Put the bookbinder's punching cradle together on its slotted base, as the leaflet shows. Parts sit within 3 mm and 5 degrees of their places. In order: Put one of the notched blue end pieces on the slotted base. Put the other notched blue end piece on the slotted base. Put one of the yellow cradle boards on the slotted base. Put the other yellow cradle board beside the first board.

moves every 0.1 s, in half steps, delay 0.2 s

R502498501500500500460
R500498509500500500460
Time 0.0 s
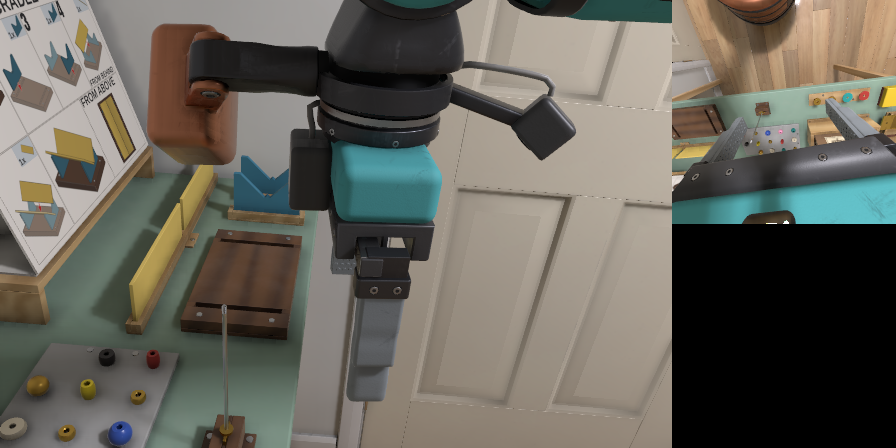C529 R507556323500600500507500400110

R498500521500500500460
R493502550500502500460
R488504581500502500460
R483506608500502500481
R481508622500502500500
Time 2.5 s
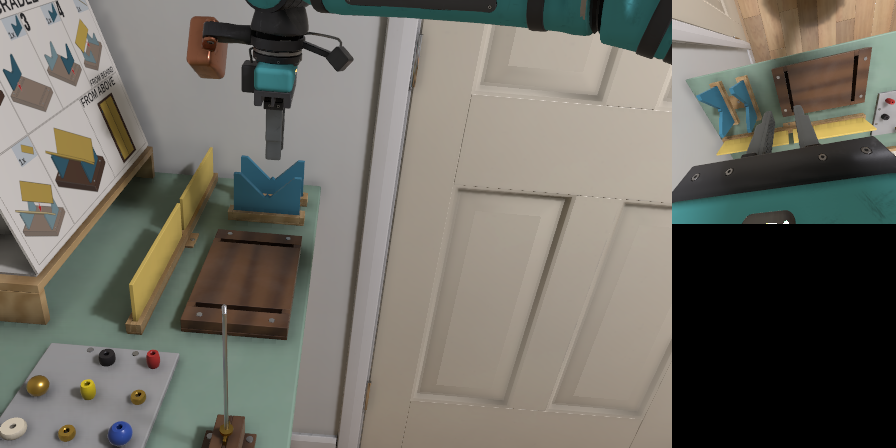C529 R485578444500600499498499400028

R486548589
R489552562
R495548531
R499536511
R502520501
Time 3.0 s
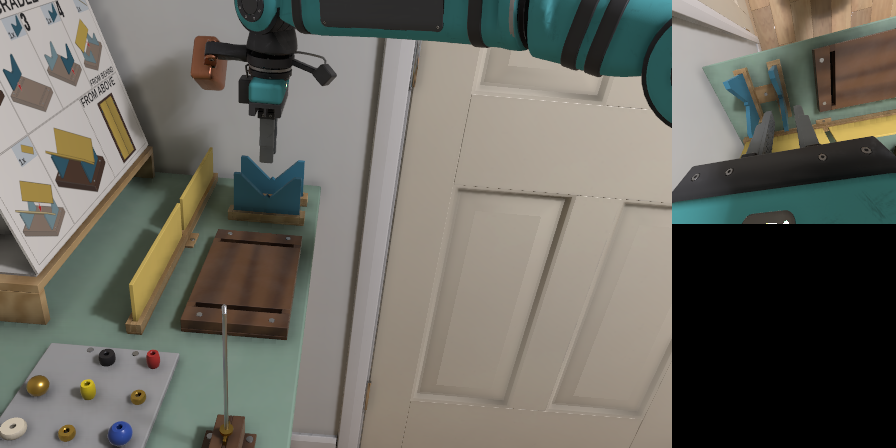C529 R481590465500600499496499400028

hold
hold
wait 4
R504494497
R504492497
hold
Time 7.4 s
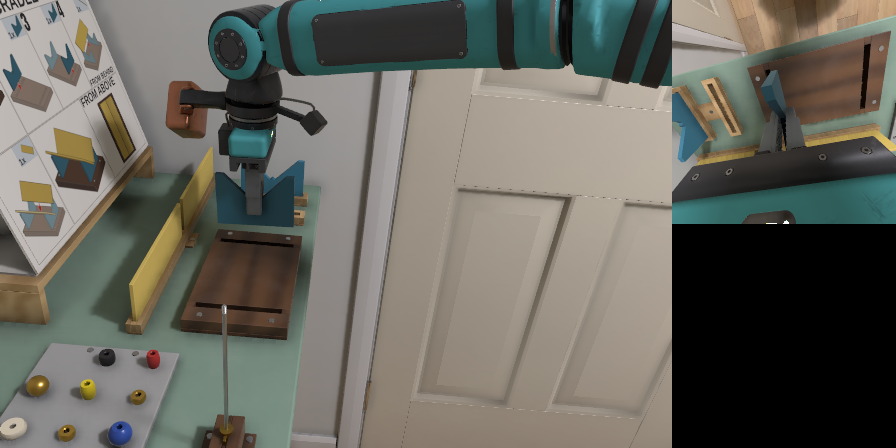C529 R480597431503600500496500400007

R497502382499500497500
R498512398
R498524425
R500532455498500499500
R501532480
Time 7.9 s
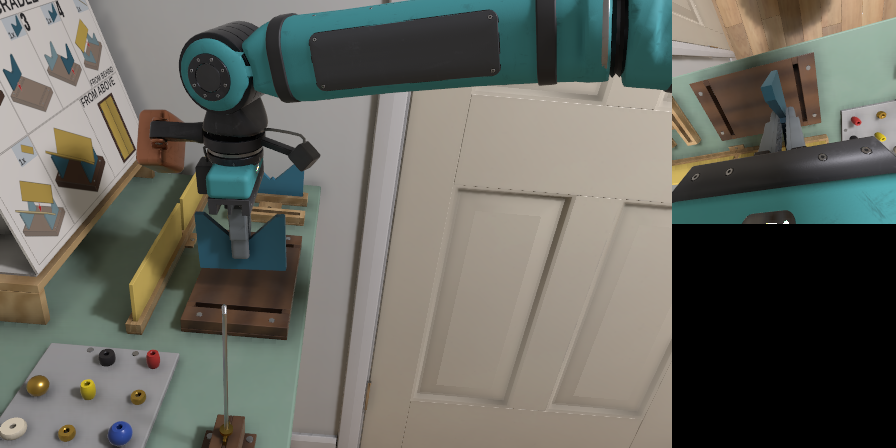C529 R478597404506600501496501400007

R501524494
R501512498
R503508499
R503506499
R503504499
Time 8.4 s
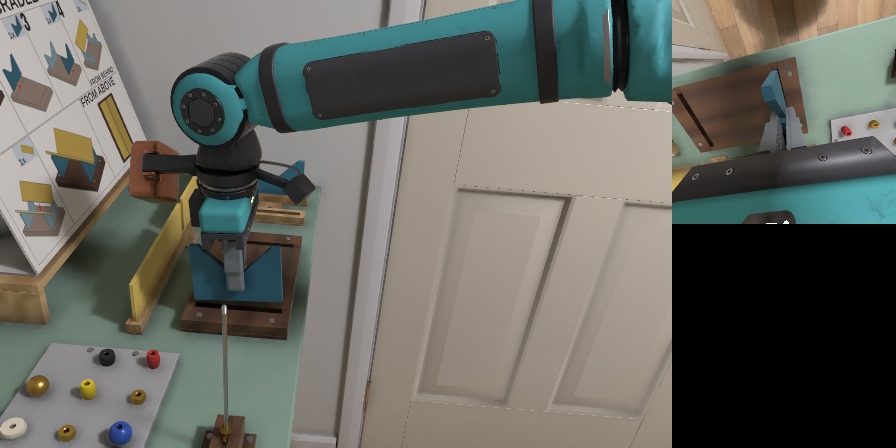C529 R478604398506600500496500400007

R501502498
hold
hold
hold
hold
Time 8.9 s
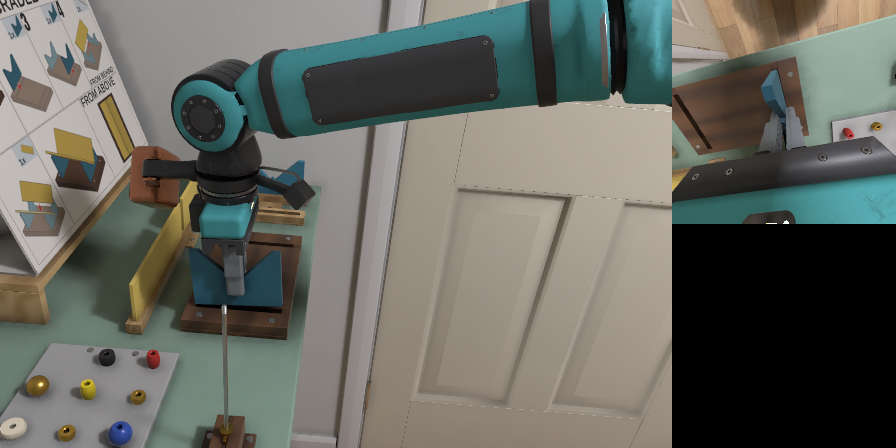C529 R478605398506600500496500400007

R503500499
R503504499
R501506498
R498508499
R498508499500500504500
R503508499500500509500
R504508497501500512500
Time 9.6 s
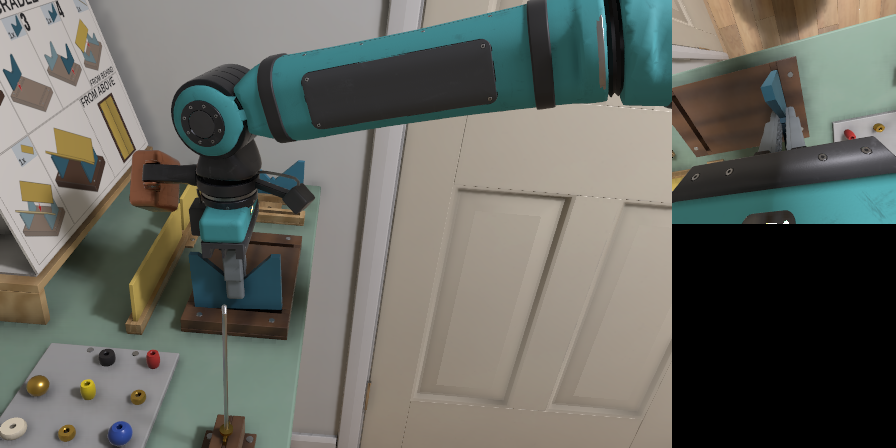C529 R478607398506600500496500400007

R504510497500500509500
R504510497
R503510499
hold
hold
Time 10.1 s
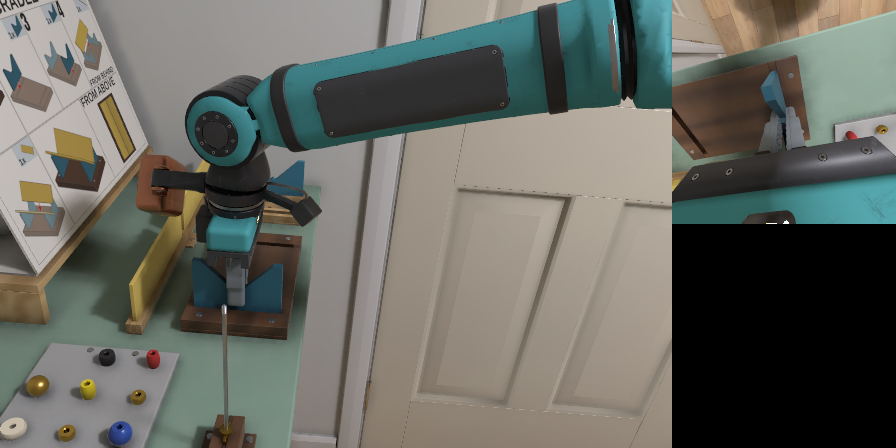C529 R478610398500600500496500400007

hold
hold
hold
R501498498500500500521
hold
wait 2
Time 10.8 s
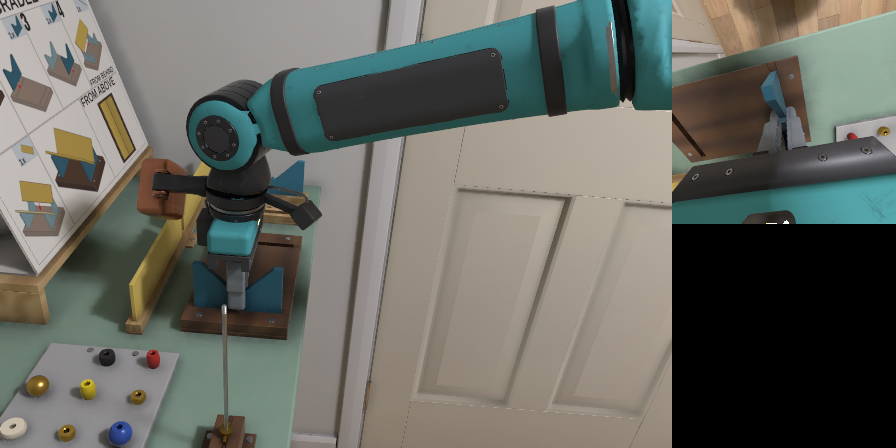C529 R478611398500600499496499400020

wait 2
R503484499
R503468499
R503438499
R503416504
R503400521
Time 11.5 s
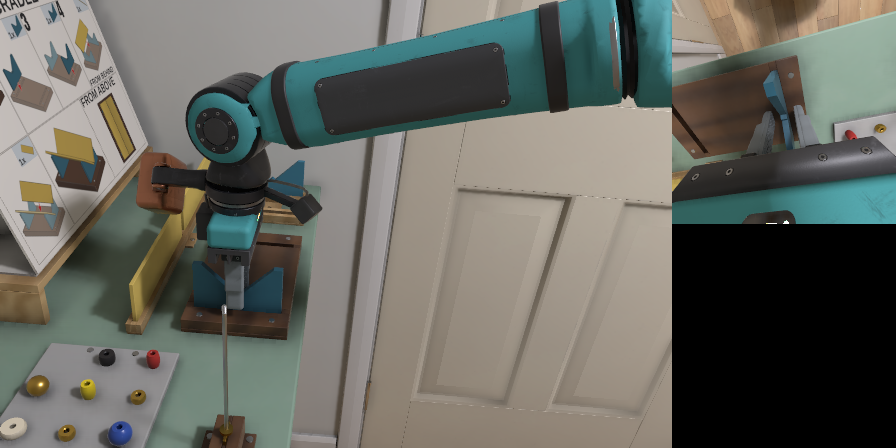C529 R478608398500600499496499400028

R504398545
R504420576
R506450599
R507478615
R508492621
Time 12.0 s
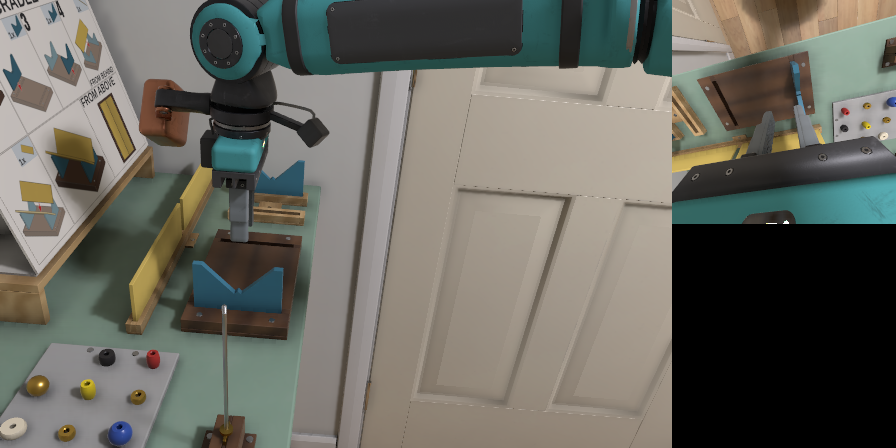C529 R479588408500600499496499400028

R508496621
R507496623
R507498623
R507498623
R508498621
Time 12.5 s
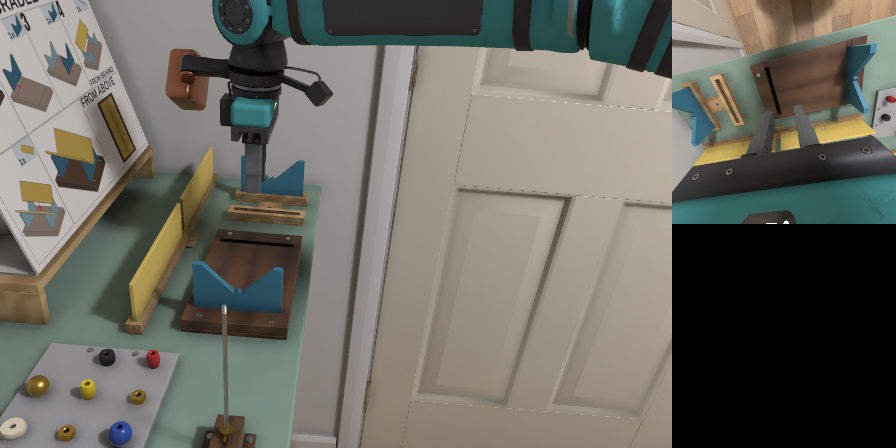C529 R480586435500600499496499400028

R507496620
R508498621
R507498620
R507500614
R507506602
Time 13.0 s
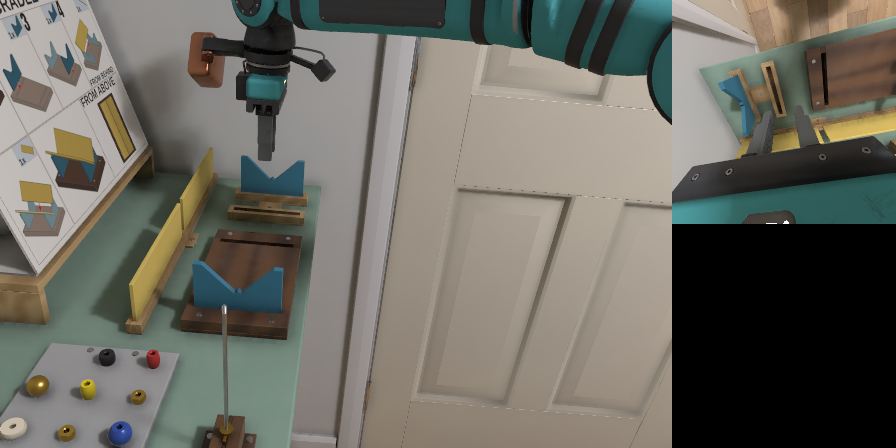C529 R481586464500600499496499400028

R506522577
R504534549
R503534521
R502524505502500501500
R503512499
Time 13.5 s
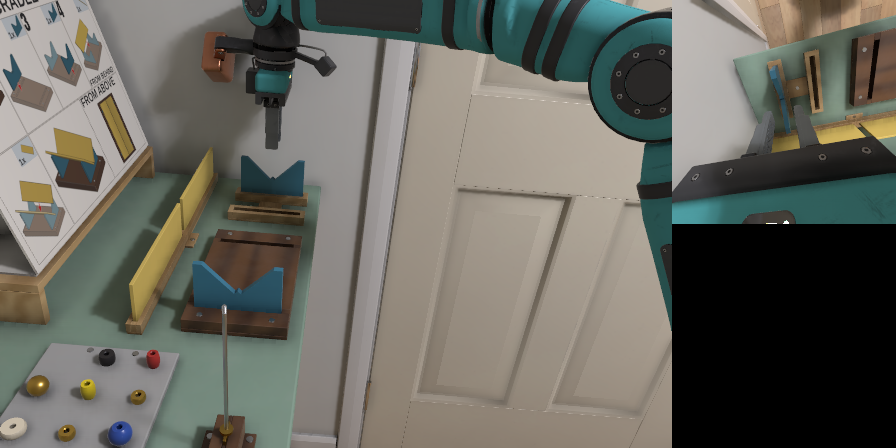C529 R482591483500600499496499400028

hold
hold
hold
R501508498
R501524498
R501546498
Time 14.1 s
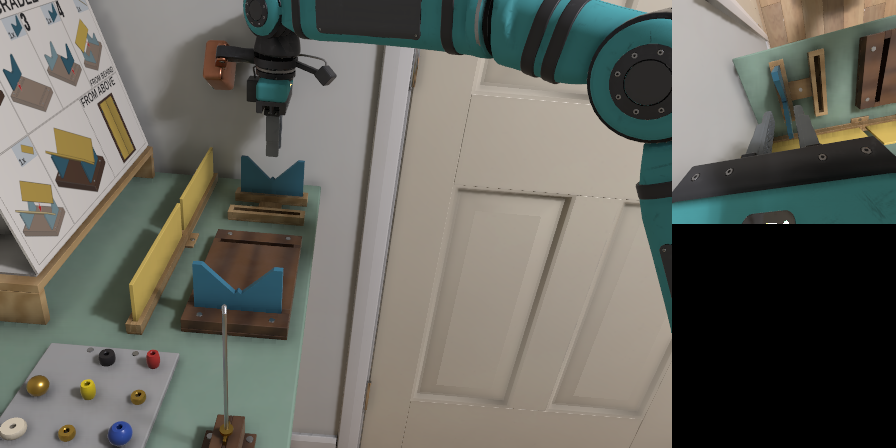C529 R482594483500600499496499400028

R501562498
R504566497
R504560497
R504542497
R501526498
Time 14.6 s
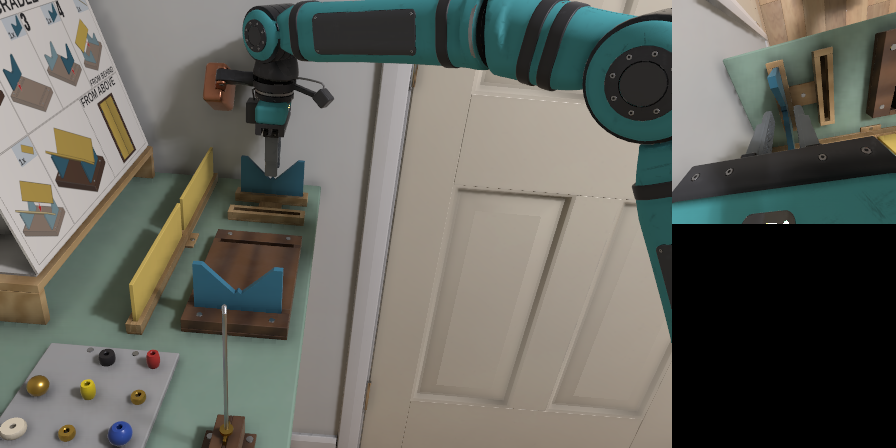C529 R482605483500600499496499400028

R501510498
hold
hold
hold
hold
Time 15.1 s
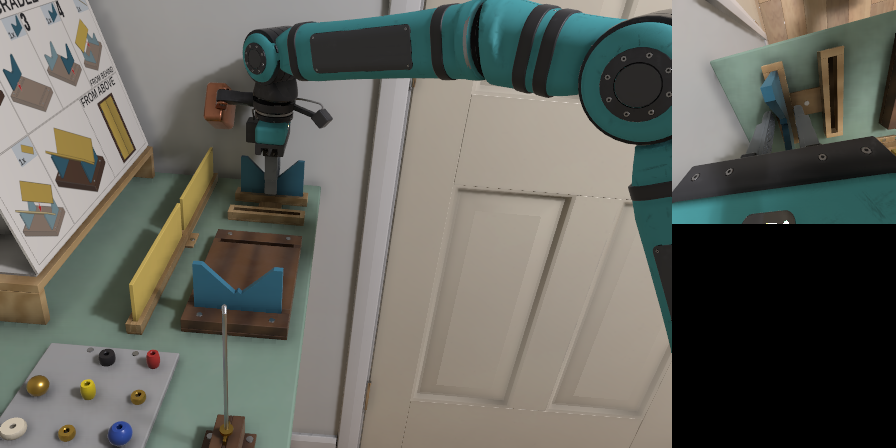C529 R482611483500600500496500400028

R503498499500500500472
hold
hold
R501496498
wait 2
R501488498
R503476499
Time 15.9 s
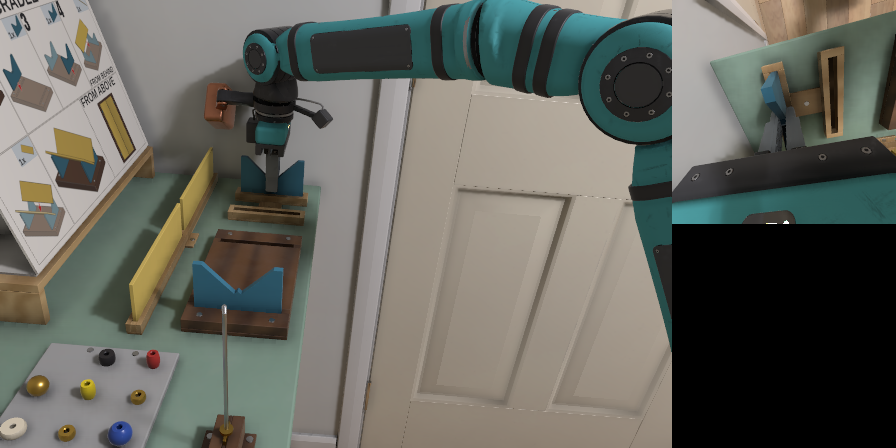C529 R482612483500600499496499400007

R503452495
R502424487
R499418462501500498500
R498438425502500496500
R497468391500500496500
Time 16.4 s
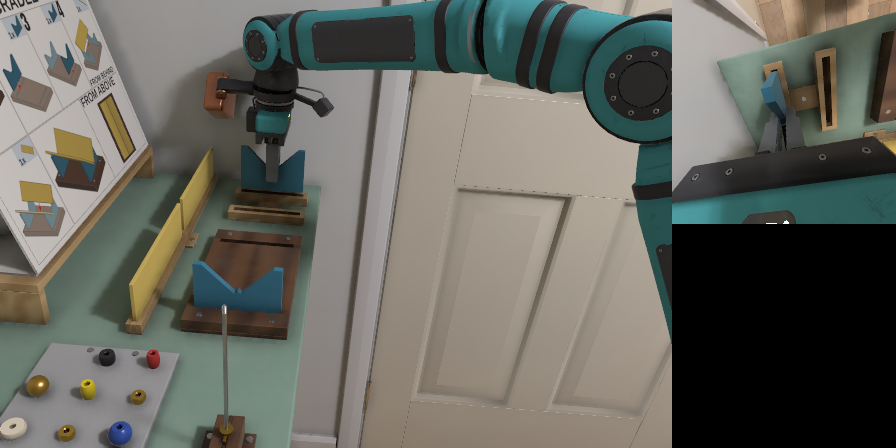C529 R482605482500600499496499400007

R496486375500500496500
R496494370500500496500
R496496370500500496500
R496500379498500495500
R498510394
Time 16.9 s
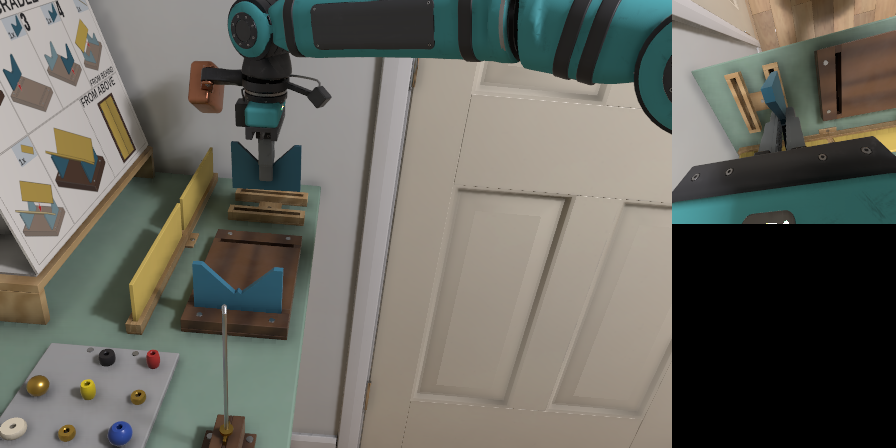C529 R481597460503600500496501400007

R499522423
R499532453
R501532480
R502524492
R501514498
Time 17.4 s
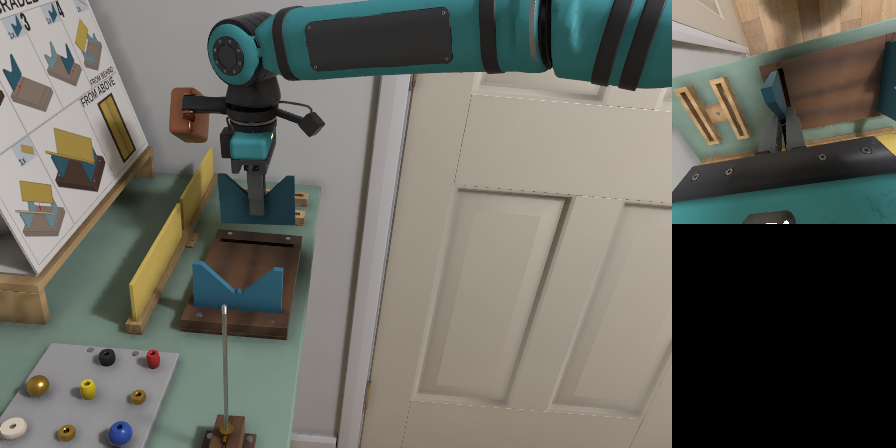C529 R480600439506600500496500400007

R501506498
R501506498
R504504497
R504502497
hold
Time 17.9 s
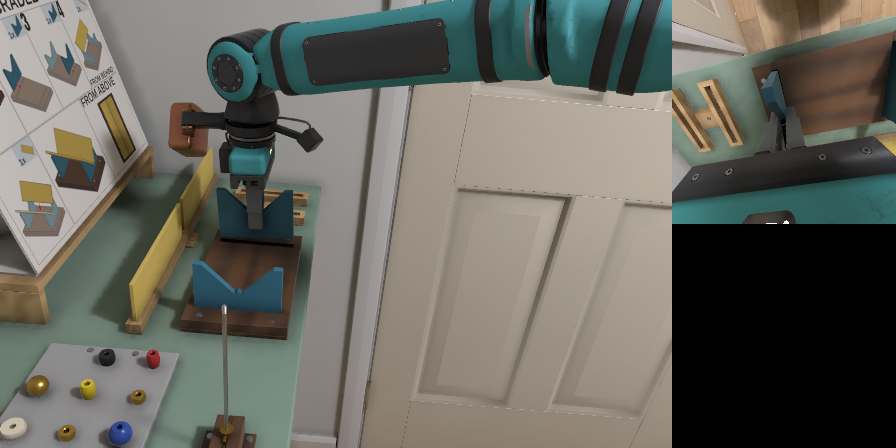C529 R480605438506600500496500400007

hold
R501498498
R503502499
R503506499
R503508499
R500508500
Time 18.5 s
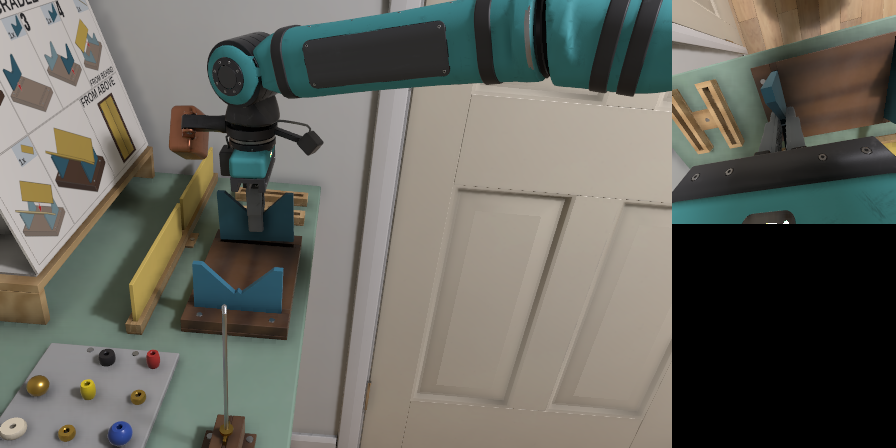C529 R480606438506600500496500400007

R501508498501500503500
R501508498501500507500
R504508497500500509500
R505508498500500509500
R505510498
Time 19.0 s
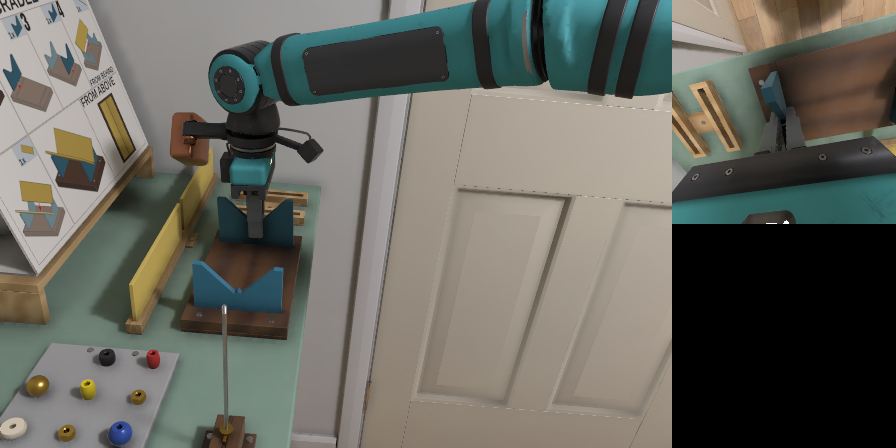C529 R480609438504600500496500400007

R503508499
R503506499
R503502499500500500500
hold
hold
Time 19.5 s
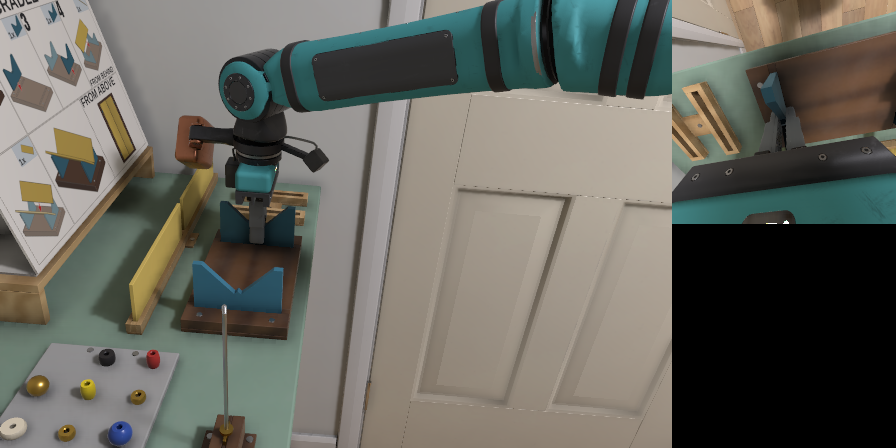C529 R480611438500600500496500400007

R501498498500500500521
hold
hold
hold
hold
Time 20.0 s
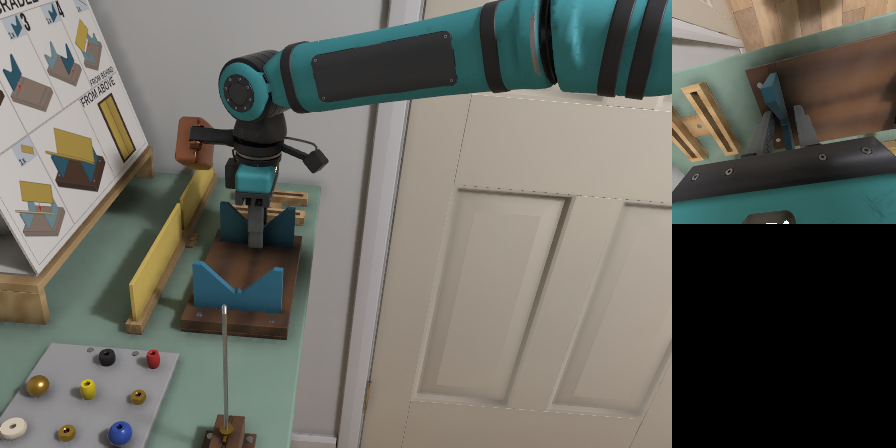C529 R480611438500600500496500400028

hold
R503484499
R503466499
R502432496
R500408496500504500500
R492394489500514500500
R484400483500526500500
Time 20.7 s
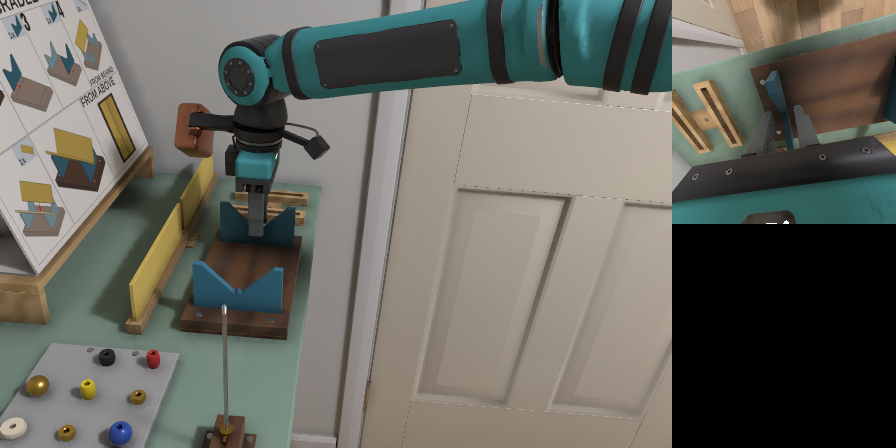C529 R480604438500600500496500400028

R475430474500536500500
R472464470501542498500
R471488469501544498500
R471496469500544500500
R471498469502544501500
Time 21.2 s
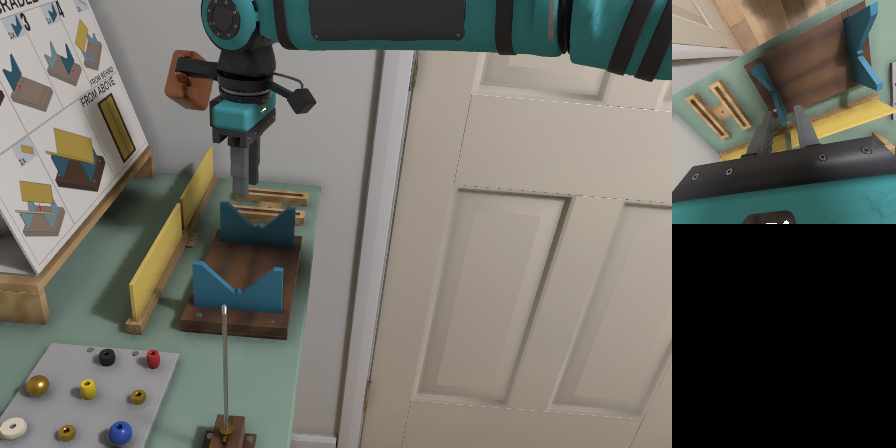C529 R475588433501600500472500404028

R472498470502544501500
R471498469500544500500
R471498469500544500500
R471498469500544500500
R471498469502544501500
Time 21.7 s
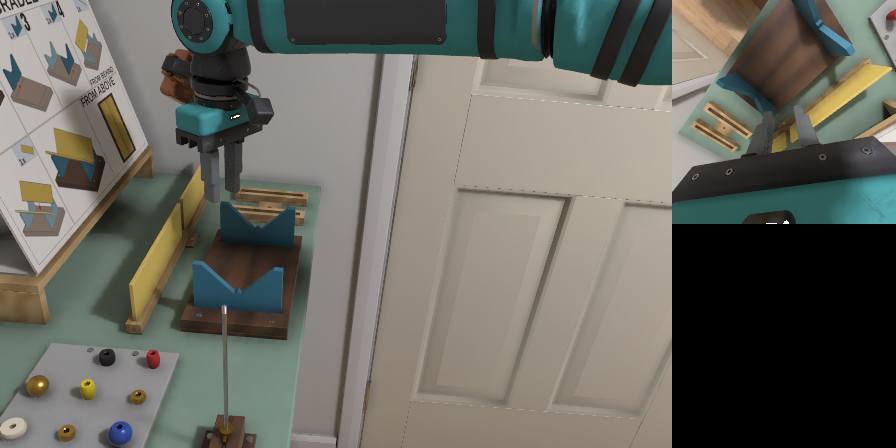C529 R468588427501600500440500420028

R471496469502544501500
R471496469500544500500
R472498470500544500500
R471498469499544502500
R471498469499544502500
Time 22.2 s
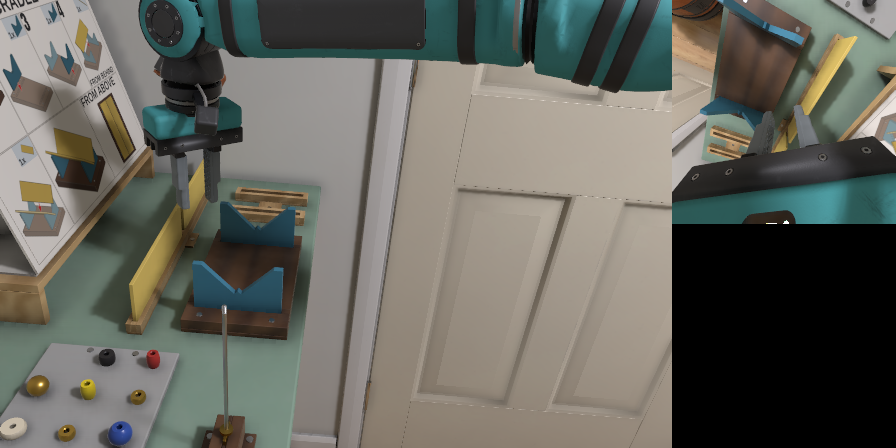C529 R461588420501600500416501446028

R471496469500544500500
R471498469500544500500
R471498469500544500500
R472498470500542500500
R475502474500538500500
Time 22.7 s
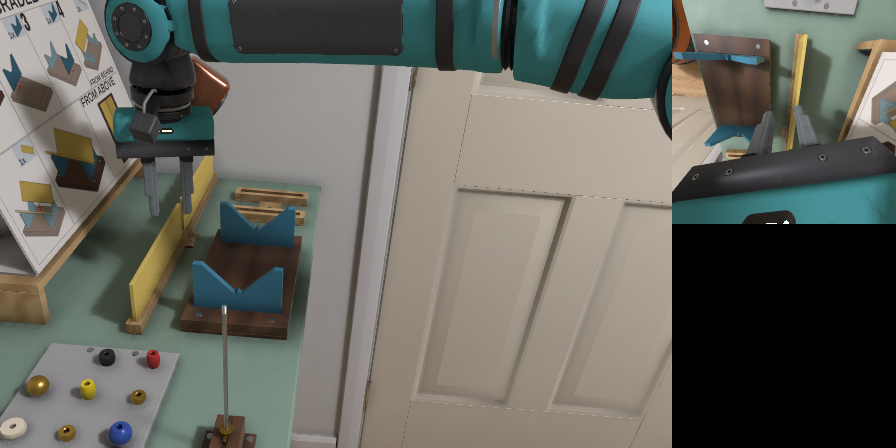C529 R454588414500600500402500478028

R480518477500530500500
R488536483500522500500
R494538490
R497530496
R501514498
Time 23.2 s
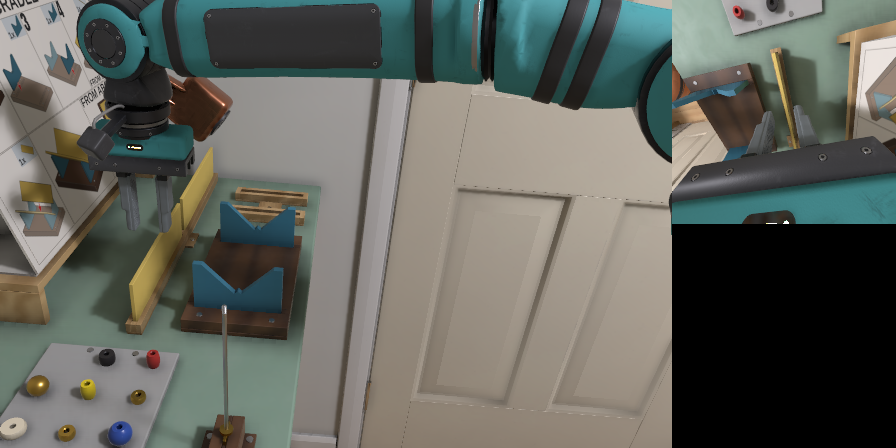C529 R449593409501600500400501504028

hold
hold
hold
R503510499
R503524499
R503542499
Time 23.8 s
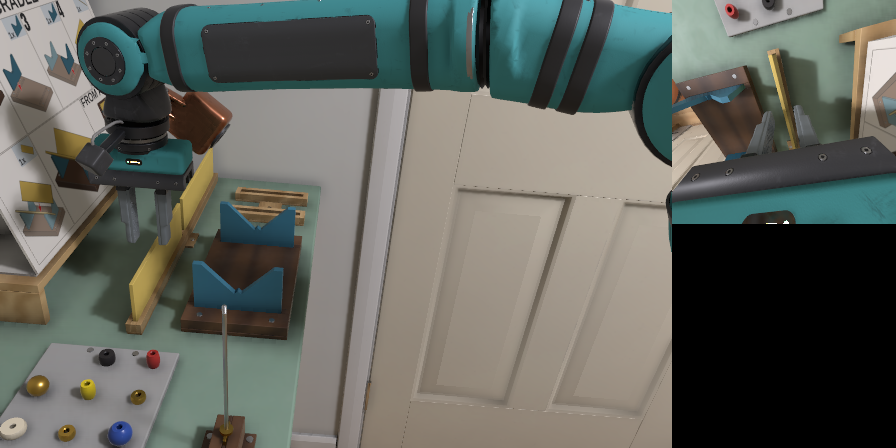C529 R449596409501600500400501504028

R503548499
R503542499
R501528498
R501512498
hold
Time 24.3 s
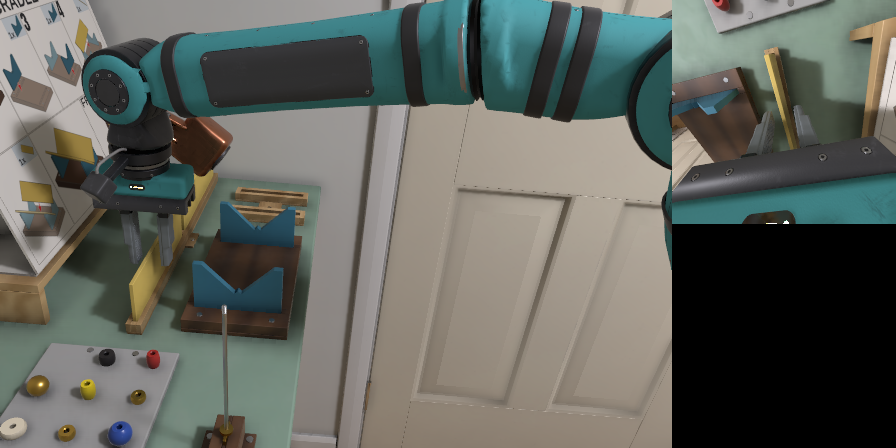C529 R449605409501600500400501504028

R503498499
hold
hold
R501496498502500501471
hold
hold
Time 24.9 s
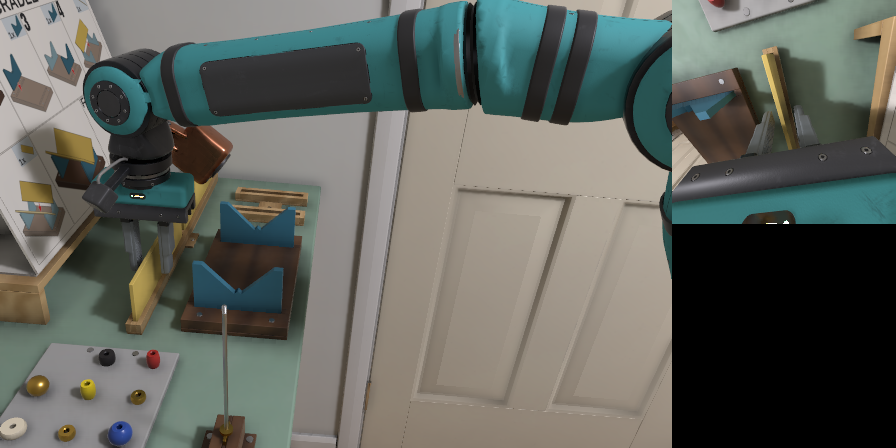C529 R449607409501600500400501504028

R503498499
R503490499
R503476499
R503448499
R501416498
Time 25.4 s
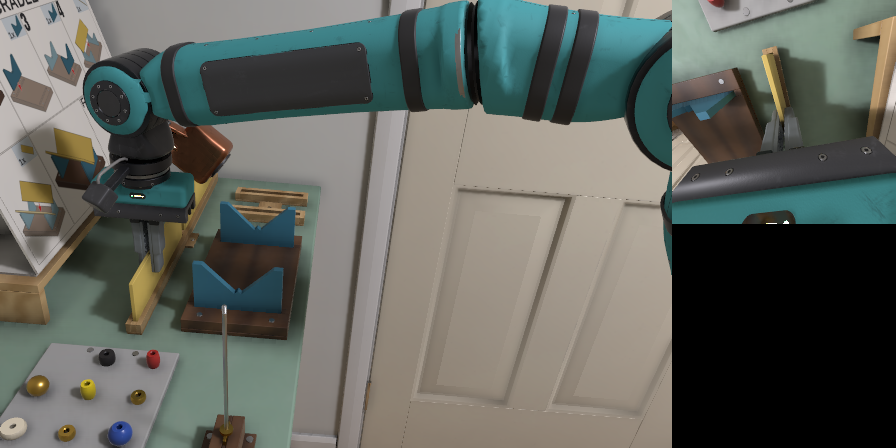C529 R449606409500600501400500504004

R508392497500500504500
R521386499501500512500
R540408500500500522500
R560446501501500534500
R572482500502500541500
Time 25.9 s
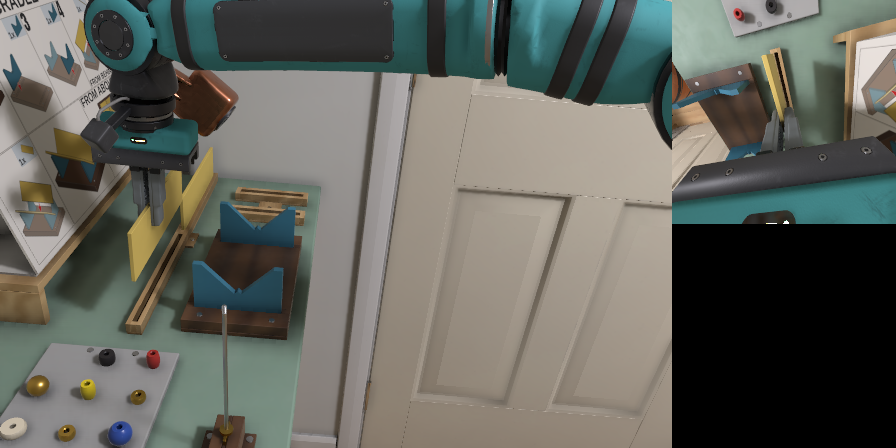C529 R451587409496600501400496504004

R579500500503500547500
R580504500503502547500
R580504500503502547500
R580504502503500547500
R580504502503500547500
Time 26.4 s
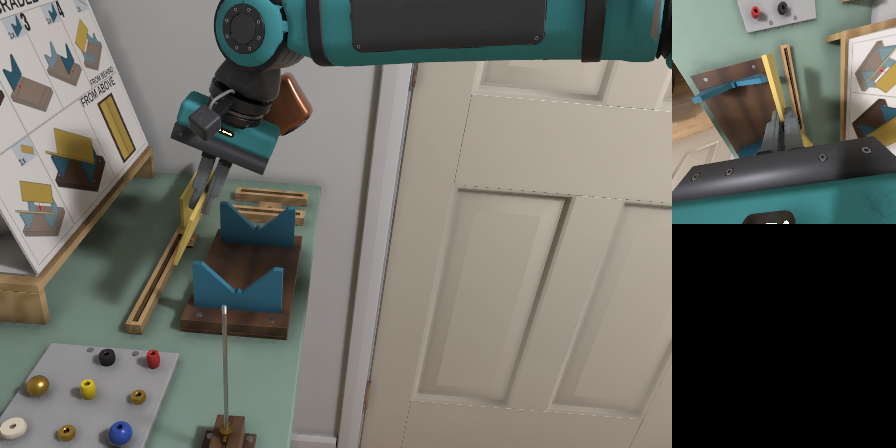C529 R467584409464593502407464504004

R578508501502500544500
R576516500502500541500
R561532499502500532500
R542546501503502521500
R521550499
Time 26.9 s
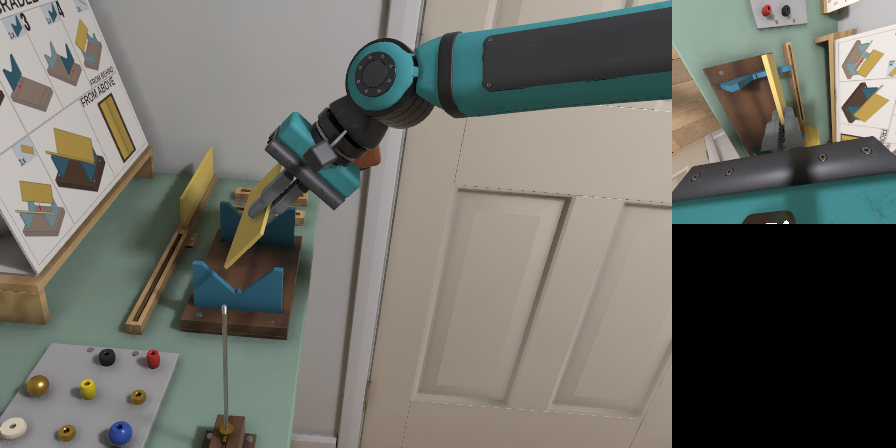C529 R484587410434575502425434503004

R507540499
R501526498
R498516499
R499510497
hold
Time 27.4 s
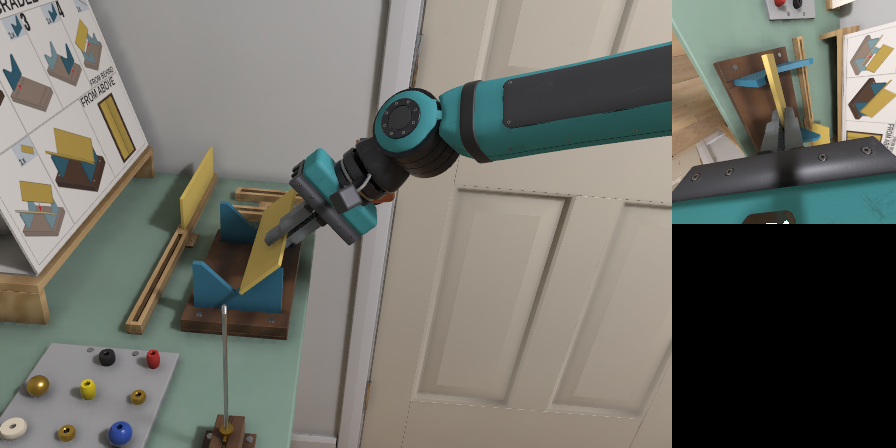C529 R487596410430571504429429503004

hold
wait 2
R501500498
R498504499
R498508499
R498508499
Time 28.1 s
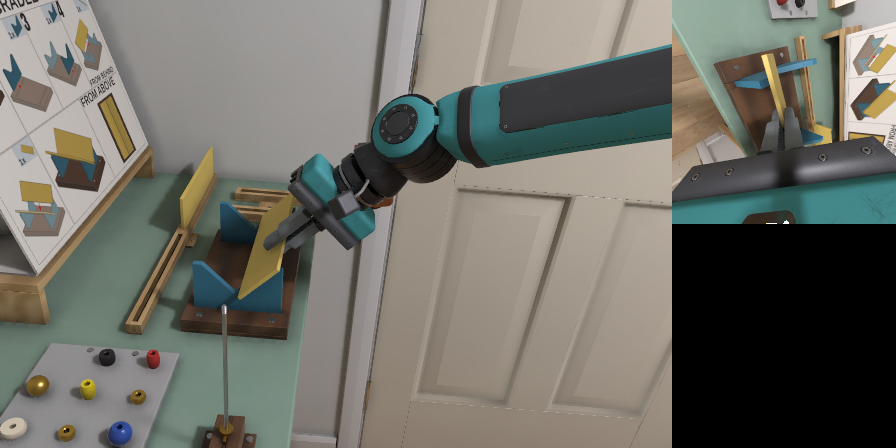C529 R487598410430571504429429503004

hold
hold
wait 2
R501498498500498500524
hold
hold
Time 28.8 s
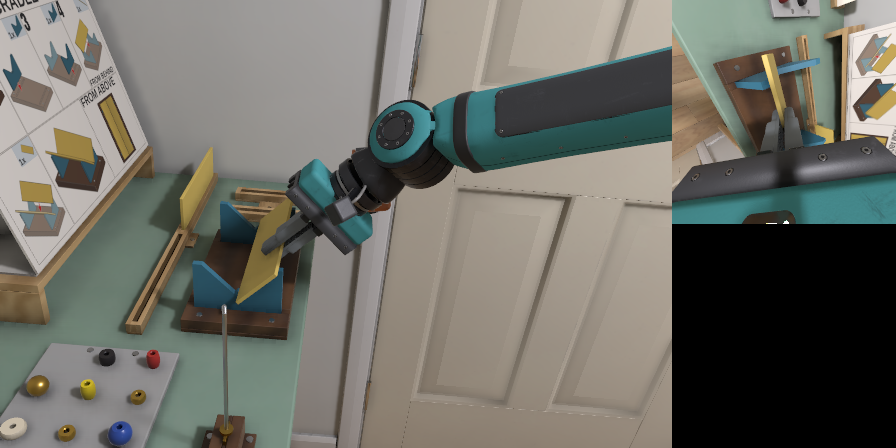C529 R486599410430571504429429503004

hold
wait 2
R512488499
R523476498
R541456498
R553440502503502499500
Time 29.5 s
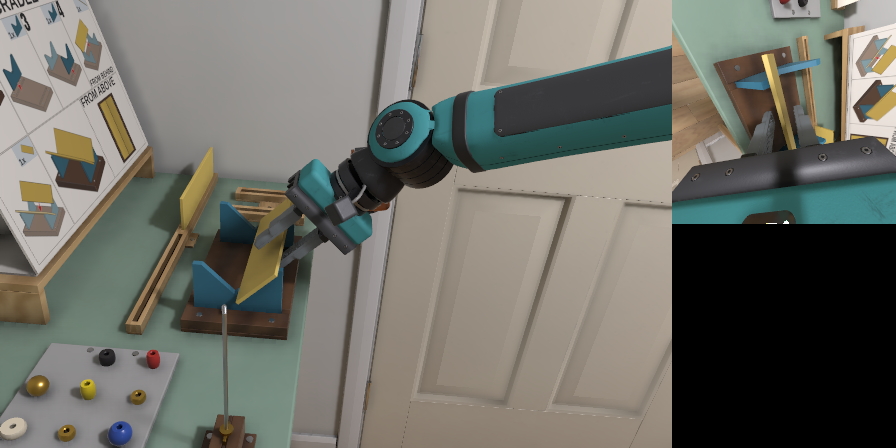C529 R487599410430571503429430503028

R539432524507504490500
R511438548511506479500
R468460571514506467500
R438482583516508463500
R422494588517508462500
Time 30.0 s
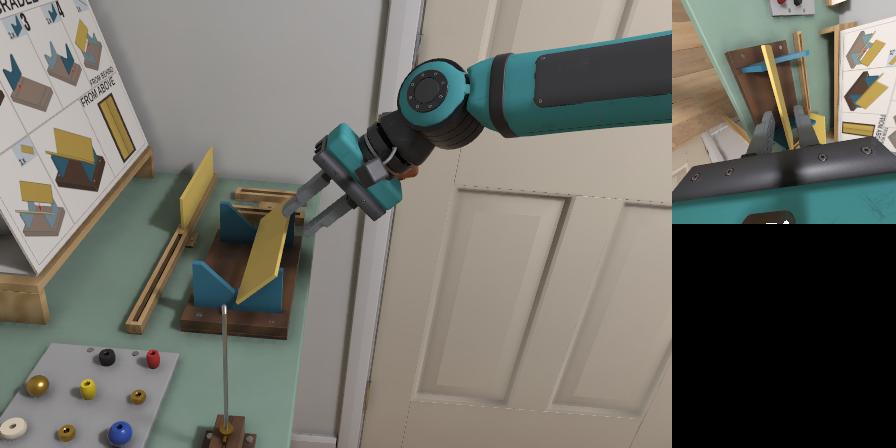C529 R494587414433574507426433502028

R419496589519508463500
R420494587519508463500
R421494585519508463500
R422494588519510463500
R422494588518510464500
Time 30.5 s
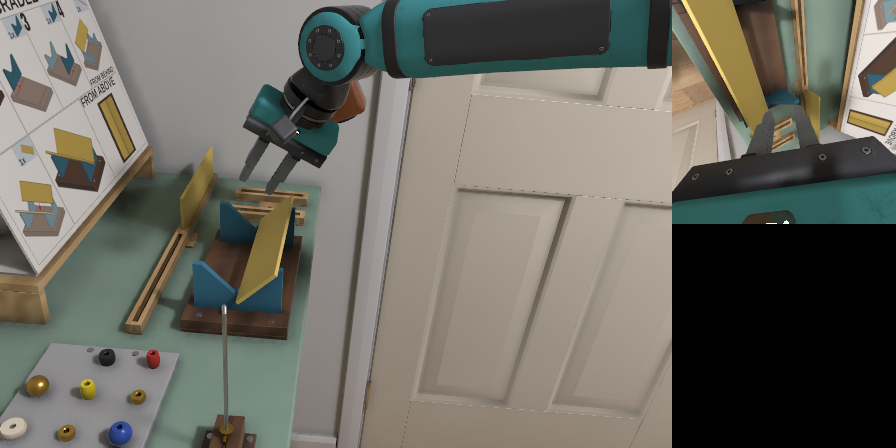C529 R478585433459589521409458499028

R421492585518508464500
R423494582518508464500
R431512575516506468500
R443530563515506474500
R463546542512504481500
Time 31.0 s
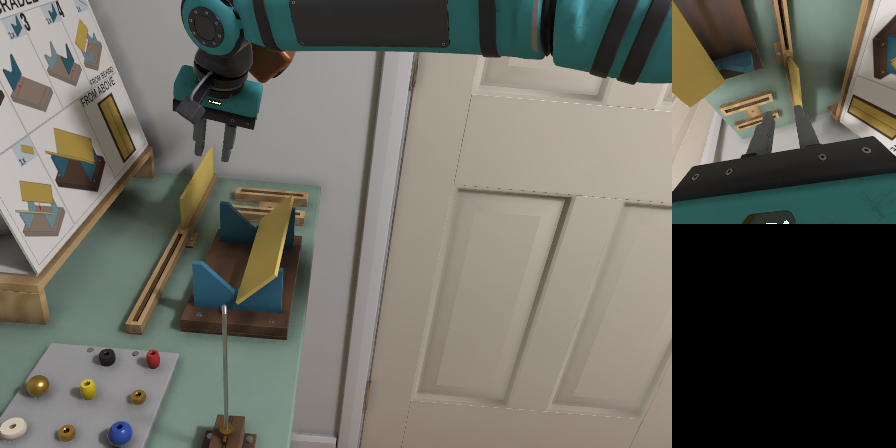C529 R460583453488593535401486501028

R480550521
R495542506
R499528502
R501512498500500500500
hold
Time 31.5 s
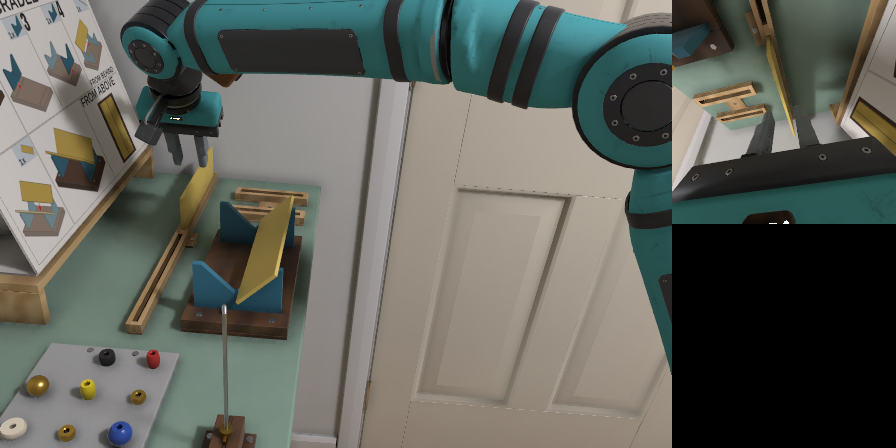C529 R451593463502591542400500504028

hold
R503496499
hold
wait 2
R501510498
R501524498
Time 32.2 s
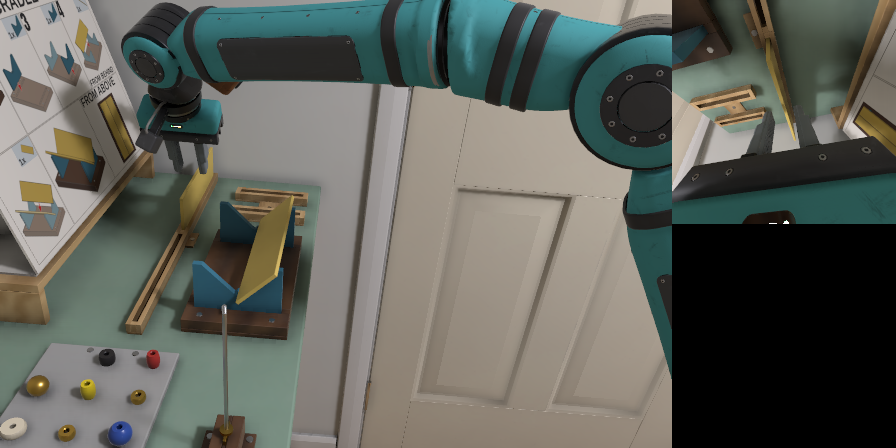C529 R451595463502591542400500504028

R501542498
R503548499
R503542499
R504528497
R502512496
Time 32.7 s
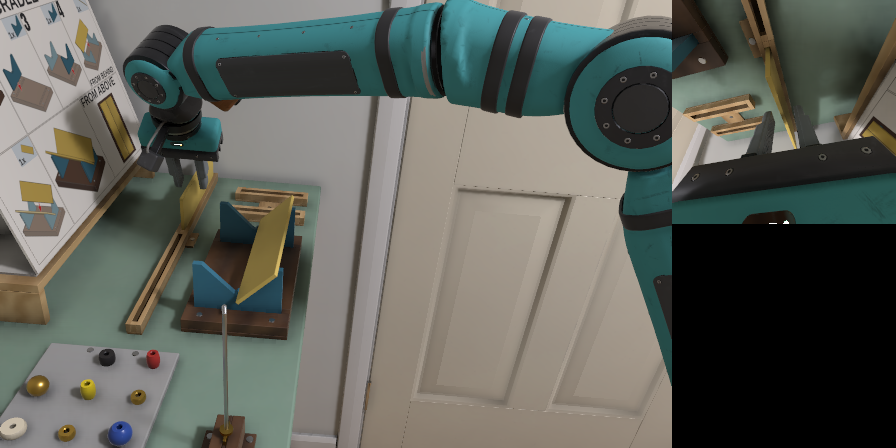C529 R451604463502591542400500504028

hold
R501498498
hold
hold
R503496499500500500472
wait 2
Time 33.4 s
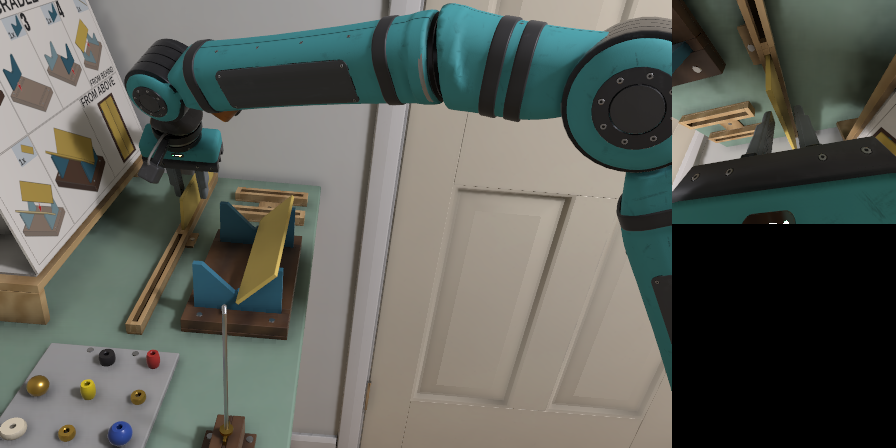C529 R451606463502591542400500504028

hold
R501490498
R501476498
R501450498
R503418499
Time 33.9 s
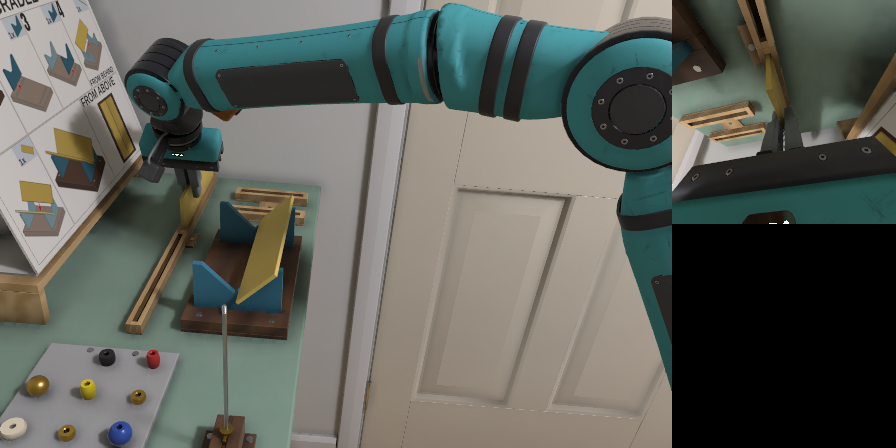C529 R451606463502591542400500504004

R505394491501500498500
R507380481501500494500
R515398454501500485500
R525436419499500475500
R536474388498500465500
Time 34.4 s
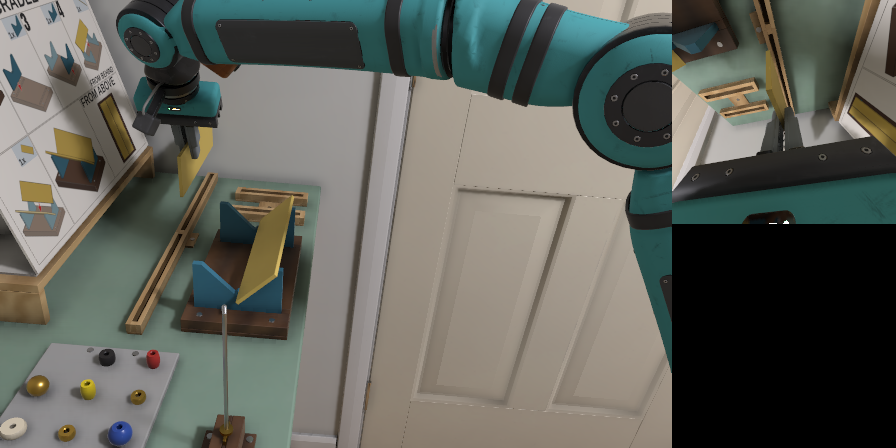C529 R452586461504591542400502504004

R540496372498500459500
R541506371498502456500
R541508371498502456500
R541510371498502456500
R542508373498500456500
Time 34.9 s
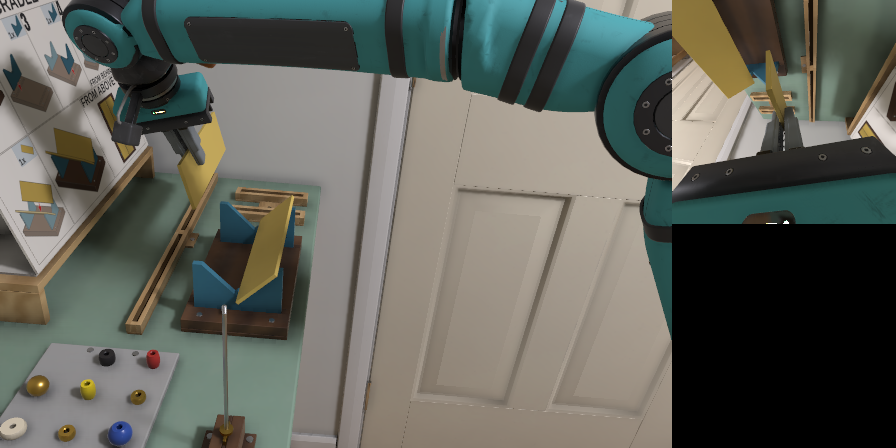C529 R459581436528586542405529504004

R540518386497500458500
R535534413498500461500
R529548443498502465500
R522554471498502472500
R515548488498502481500
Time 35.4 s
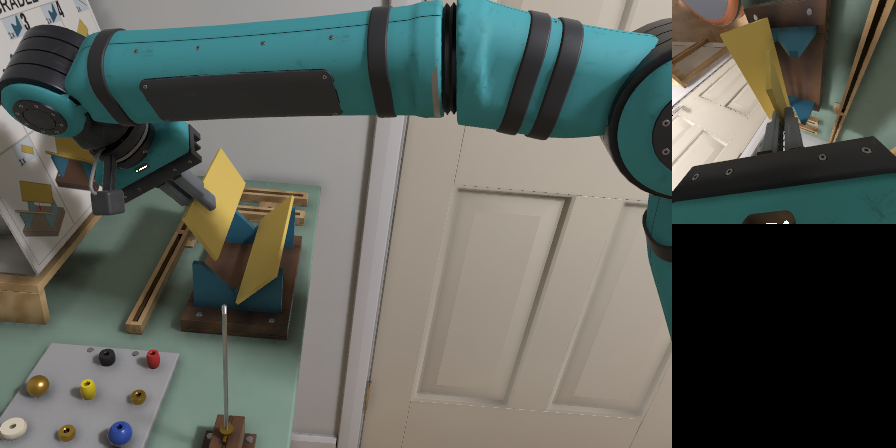C529 R468586412554574541419558503004

R511534496499500488500
R508520497499500493500
R506514496498500495500
R504510497500500496500
hold
